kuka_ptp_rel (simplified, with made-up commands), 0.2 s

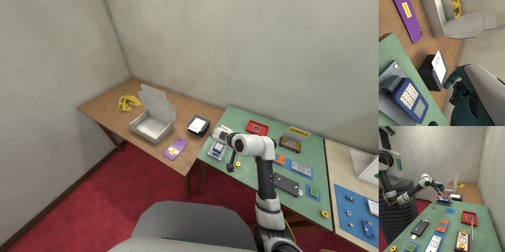R joints 8 12 119 -152 77 113, 475 -121 103, 55 -27 -79, 44 90 0, 41, tips 15 9 117, 15 85 118, 6 44 74, -10 40 66, -22 39 60. Torso joints 379. Base. Camera 79 5 629, 66 7 -75, 10 -100 0

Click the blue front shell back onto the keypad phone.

END
